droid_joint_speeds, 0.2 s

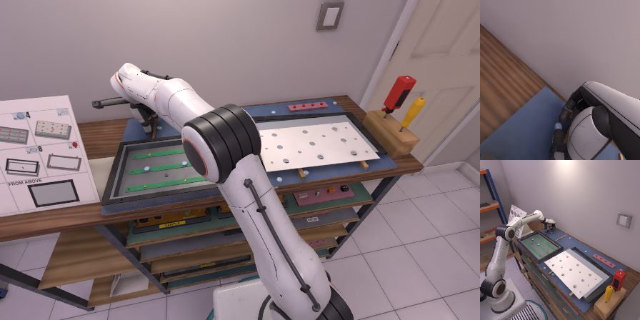R joints -30 36 67 -33 48 20, 767 363 13, 4 1 -100, 99 14 4, 8, tips 24 46 155, 25 88 157, 9 61 105, -14 57 94, -30 55 84. Torso joints 320. Base. Head -11 46. Camera 21 142 538, 68 -14 -72, -20 -98 0

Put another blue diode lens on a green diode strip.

[0.01, 0.00, 0.03, 0.00, -0.03, 0.01, 0.94, 0.000, 0.000, 0.000, 0.000, 0.000, 0.000, 0.000, 0.000, 0.000, 0.000, 0.000, 0.000, 0.000, 0.000, 0.000, 0.000, 0.000, 0.000, 0.00, 0.00, 0.00]
